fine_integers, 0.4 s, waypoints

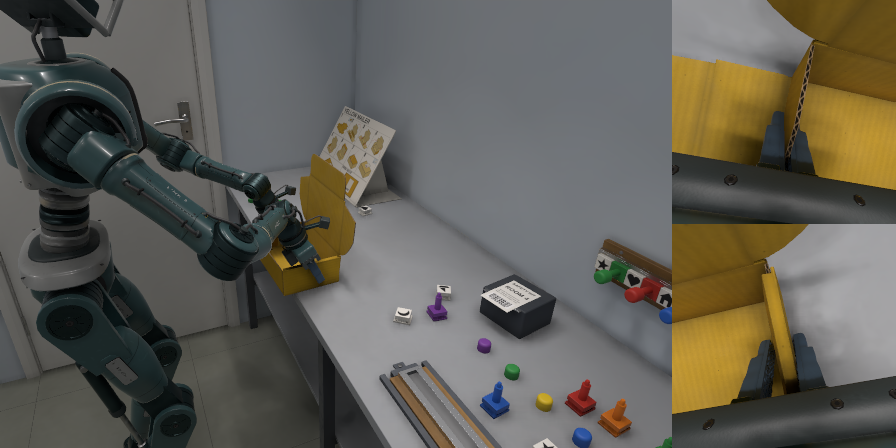R 509 -151 793, 43 -3 -90, 1 -100 3, 21. L 515 83 778, 41 0 -91, 1 -100 0, 2. Base. Camera 108 -1113 1456, 38 81 -44, 90 -43 0
50932,-15130,79317,30321,203,6858,2144,51505,8281,77778,-30729,-84,-6535,238,0,0,0

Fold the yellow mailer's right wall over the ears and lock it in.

51101,-15758,79632,30164,269,6850,905,51423,8560,76390,-30675,-158,-6409,0,2,-17,0
